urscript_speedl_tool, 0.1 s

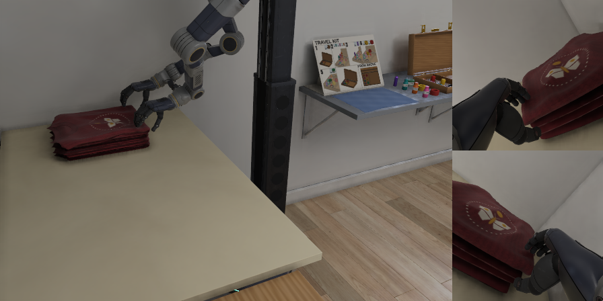R -407 618 1660, -44 87 -20, -79 -48 -37, 58, tips 15 10 125, 21 83 126, 4 83 125, -13 84 121, -28 85 109. L -312 619 1449, -44 87 -21, 79 48 37, 57, tips 15 -10 125, 21 -83 125, 4 -83 125, -12 -83 121, -28 -85 109. Base. Camera 1505, 0 45 89, 100 0 0

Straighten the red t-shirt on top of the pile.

speedl(in_tool([-0.001, -0.009, -0.006, 0.00, 0.00, 0.00]), a=5) # right
rq_move(102) # right
set_thumb([0.000, 0.000, 0.000]) # right
set_index([0.000, 0.000, 0.000]) # right
set_middle([0.000, 0.000, 0.000]) # right
set_ring([0.000, 0.000, 0.000]) # right
set_little([0.000, 0.000, 0.000]) # right
speedl(in_tool([0.004, 0.000, -0.009, 0.00, 0.00, 0.00]), a=5) # left
rq_move(103) # left
set_thumb([0.000, 0.000, 0.000]) # left
set_index([0.000, 0.000, 0.000]) # left
set_middle([0.000, 0.000, 0.000]) # left
set_ring([0.000, 0.000, 0.000]) # left
set_little([0.000, 0.000, 0.000]) # left
set_base([0.000, 0.000, 0.00])
